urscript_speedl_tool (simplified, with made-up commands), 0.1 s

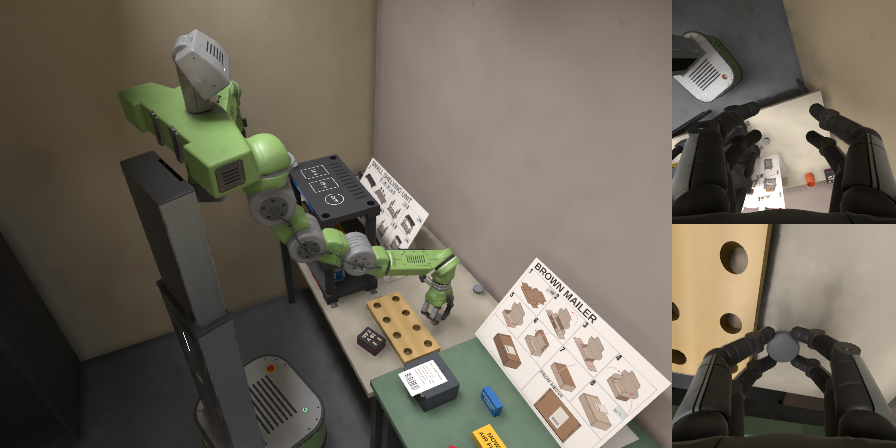R 310 1245 1052, 0 100 -1, 78 0 62, 16, tips 19 -17 145, 18 16 146, -18 15 146, -18 -17 146. L -426 931 1687, 0 100 0, -5 0 100, 55, tips 18 36 147, 18 -35 147, -18 -35 146, -18 36 147. Base. Camera 2022, -2 62 78, 100 3 0

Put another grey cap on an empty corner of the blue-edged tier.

right: speedl(in_tool([0.052, 0.010, -0.069, 0.00, 0.00, 0.00]), a=5)
right: rq_move(252)
right: set_thumb([0.000, 0.000, 0.000])
right: set_index([0.000, 0.000, 0.000])
right: set_middle([0.000, 0.000, 0.000])
right: set_ring([0.000, 0.000, 0.000])
left: speedl(in_tool([-0.003, 0.001, 0.001, 0.00, 0.00, 0.00]), a=5)
left: rq_move(143)
left: set_thumb([0.000, 0.000, 0.000])
left: set_index([0.000, 0.000, 0.000])
left: set_middle([0.000, 0.000, 0.000])
left: set_ring([0.000, 0.000, 0.000])
set_base([0.000, 0.000, 0.00])
